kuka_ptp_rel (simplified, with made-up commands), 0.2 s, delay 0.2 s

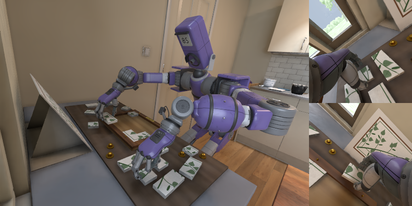R joints 120 31 -77 91 56 -75 45, 647 -70 84, 2 -7 -100, 97 26 0, 45, tips 15 16 124, 24 76 125, 6 76 126, -10 43 56. L joints 123 60 -88 101 58 -66 56, 619 284 43, 0 0 -100, -99 -15 0, 56, tips 15 -11 124, 24 -82 126, 6 -83 125, -10 -40 66. Torso joints 257. Base. Camera 838 597 383, -54 -79 -30, -84 54 11

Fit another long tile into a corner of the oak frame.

R: PTP_REL {A1 -0.99, A2 3.22, A3 2.27, A4 -1.48, A5 11.84, A6 0.24, A7 -22.71}
R: GRIP(29.7)
L: PTP_REL {A1 0.01, A2 0.02, A3 0.01, A4 0.05, A5 -0.01, A6 -0.03, A7 0.03}
L: GRIP(56.3)
